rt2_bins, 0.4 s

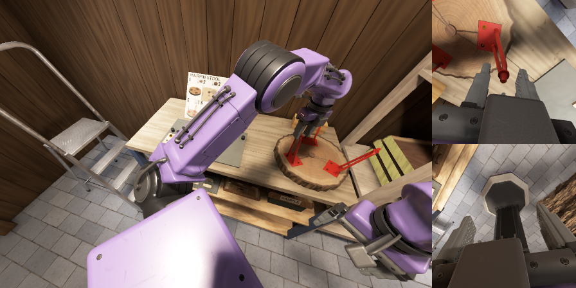R 356 -44 277, 0 0 -100, 0 -100 0, 94. L 616 237 243, 1 -1 -100, -94 33 -1, 40. Base. Head 58 49. Camera 91 66 664, 35 56 -75, 85 -53 0

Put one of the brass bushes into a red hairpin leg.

0 128 128 128 128 128 128 0 120 139 148 128 129 134 146 128 128 128 128 128
